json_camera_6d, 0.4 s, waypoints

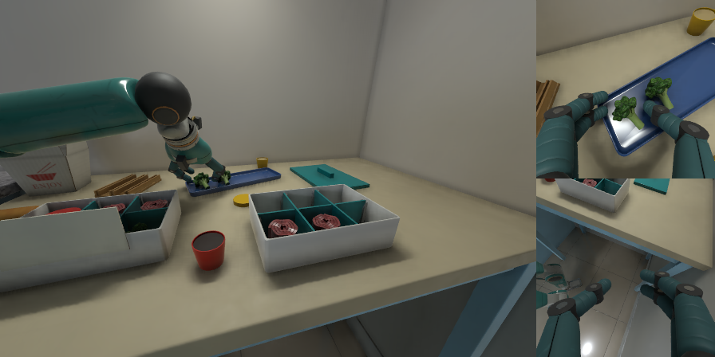R 355 80 67, -30 51 81, 78 -36 52, 39, tips 0 -29 146, 12 27 146, -12 28 147. L -172 -7 478, -9 46 88, 99 14 3, 48, tips 0 33 145, 12 -32 146, -12 -32 146. Base. Head 32 20. Camera 194, 0 -94 -35
{"right": {"position": [0.355, 0.080, 0.067], "rotation": [-0.553, -0.782, 0.288, 0.777, -0.358, 0.518], "gripper": 0.039, "thumb": [0.000, -0.029, 0.146], "index": [0.012, 0.027, 0.146], "middle": [-0.012, 0.028, 0.147]}, "left": {"position": [-0.172, -0.007, 0.478], "rotation": [0.109, -0.877, 0.468, 0.990, 0.137, 0.028], "gripper": 0.048, "thumb": [0.000, 0.033, 0.145], "index": [0.012, -0.032, 0.146], "middle": [-0.012, -0.032, 0.146]}, "base": [0.000, 0.000, 0.000], "head": [0.554, 0.356]}

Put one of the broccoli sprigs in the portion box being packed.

{"right": {"position": [0.355, 0.080, 0.067], "rotation": [-0.553, -0.782, 0.288, 0.777, -0.358, 0.519], "gripper": 0.040, "thumb": [0.000, -0.029, 0.145], "index": [0.012, 0.027, 0.146], "middle": [-0.012, 0.029, 0.147]}, "left": {"position": [-0.172, -0.007, 0.478], "rotation": [0.109, -0.877, 0.468, 0.990, 0.137, 0.027], "gripper": 0.042, "thumb": [0.000, 0.029, 0.145], "index": [0.012, -0.028, 0.146], "middle": [-0.012, -0.028, 0.146]}, "base": [0.000, 0.000, 0.000], "head": [0.554, 0.355]}
